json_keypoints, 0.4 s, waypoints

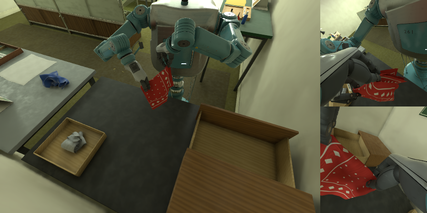R 496 -105 286, -7 25 -96, 80 59 10, 1, tips 15 34 126, 20 51 126, 4 49 127. L 396 -31 363, -15 8 -99, 47 88 0, 0, tips 14 -35 126, 21 -46 124, 5 -50 126. Base. Camera 958 58 781, -59 -13 -80, -21 98 0
{"right": {"points": [504.2, -135.5, 401.4, 487.2, -111.3, 284.6, 504.0, -98.7, 286.6], "thumb": [15.1, 33.9, 125.6], "index": [20.2, 50.8, 125.7], "middle": [3.8, 49.2, 127.0]}, "left": {"points": [413.8, -40.7, 480.8, 400.5, -21.9, 362.6, 391.1, -39.6, 362.5], "thumb": [13.6, -34.5, 125.6], "index": [20.9, -46.2, 124.2], "middle": [4.5, -49.9, 125.9]}, "base": [0.0, 0.0, 0.000]}

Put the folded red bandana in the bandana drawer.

{"right": {"points": [510.7, -101.6, 463.6, 518.9, -112.6, 344.0, 530.0, -96.0, 344.9], "thumb": [16.9, 52.8, 119.7], "index": [19.6, 39.2, 120.9], "middle": [4.6, 41.4, 123.0]}, "left": {"points": [415.7, -41.7, 480.6, 402.4, -22.9, 362.4, 393.0, -40.6, 362.4], "thumb": [15.8, -46.1, 122.6], "index": [20.3, -42.3, 122.9], "middle": [4.8, -46.5, 124.3]}, "base": [-0.1, -0.1, 0.000]}
